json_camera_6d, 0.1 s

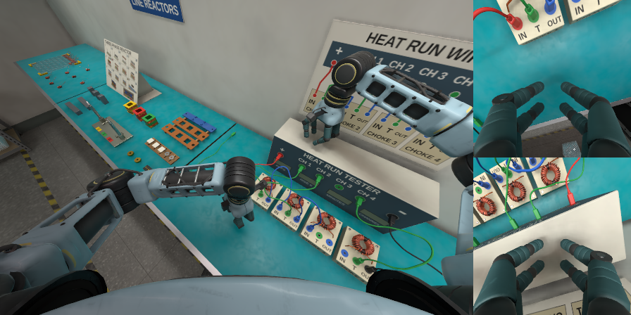R 274 -75 549, 0 60 80, -50 -69 52, 24, tips 19 -20 131, 19 20 131, -19 20 131, -19 -20 131. L 3 177 509, -2 61 79, 50 69 -53, 24, tips 18 20 131, 19 -20 131, -19 -20 131, -19 20 131. Base. Head 0 53. Camera 628, 0 -60 -80
{"right": {"position": [0.274, -0.075, 0.549], "rotation": [-0.869, 0.395, -0.299, -0.495, -0.695, 0.522], "gripper": 0.024, "thumb": [0.019, -0.020, 0.131], "index": [0.019, 0.020, 0.131], "middle": [-0.019, 0.020, 0.131], "ring": [-0.019, -0.020, 0.131]}, "left": {"position": [0.003, 0.177, 0.509], "rotation": [0.867, -0.385, 0.315, 0.498, 0.690, -0.525], "gripper": 0.024, "thumb": [0.018, 0.020, 0.131], "index": [0.019, -0.020, 0.131], "middle": [-0.019, -0.020, 0.131], "ring": [-0.019, 0.020, 0.131]}, "base": [0.000, 0.000, 0.000], "head": [-0.001, 0.920]}

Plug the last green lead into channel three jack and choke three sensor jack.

{"right": {"position": [0.274, -0.074, 0.548], "rotation": [-0.869, 0.395, -0.299, -0.495, -0.696, 0.520], "gripper": 0.025, "thumb": [0.019, -0.020, 0.132], "index": [0.019, 0.020, 0.131], "middle": [-0.019, 0.020, 0.131], "ring": [-0.019, -0.021, 0.131]}, "left": {"position": [0.004, 0.177, 0.508], "rotation": [0.867, -0.385, 0.315, 0.498, 0.692, -0.524], "gripper": 0.024, "thumb": [0.018, 0.020, 0.131], "index": [0.019, -0.020, 0.131], "middle": [-0.019, -0.020, 0.131], "ring": [-0.019, 0.020, 0.131]}, "base": [0.030, 0.035, 0.116], "head": [-0.002, 0.919]}
